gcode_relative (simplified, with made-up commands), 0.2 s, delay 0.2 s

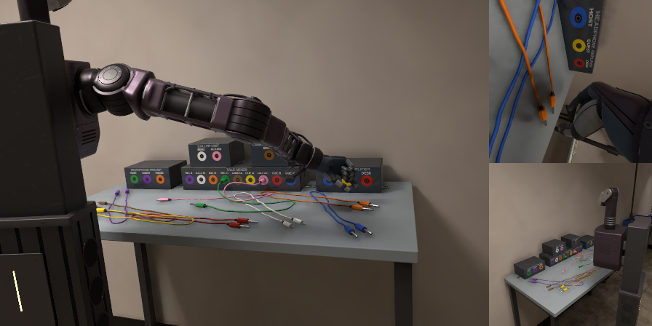R 254 -705 62, -46 -63 -63, 81 -59 0, 15, tips 12 20 104, 13 59 105, 6 37 62, -8 34 56, -18 33 50. Base. Camera -843 -547 363, 97 12 -19, 10 -99 -8

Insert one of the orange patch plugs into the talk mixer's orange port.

G91 G1 X-3.3 Y-2.9 Z-13.4 A0.0 B0.0 C0.0 S14.6
